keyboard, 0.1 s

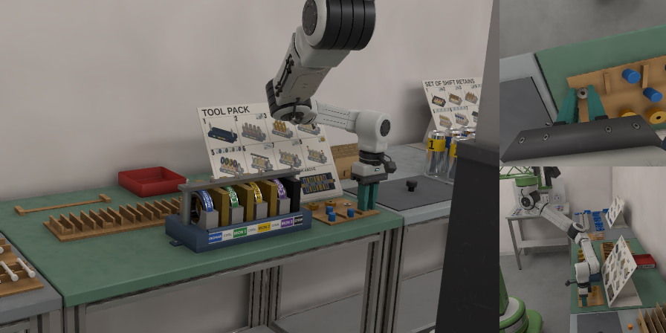R 346 566 1765, -1 100 0, -81 0 -58, 21. Base. Camera 584, 1 26 97, 100 -5 0

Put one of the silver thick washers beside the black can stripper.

> x21
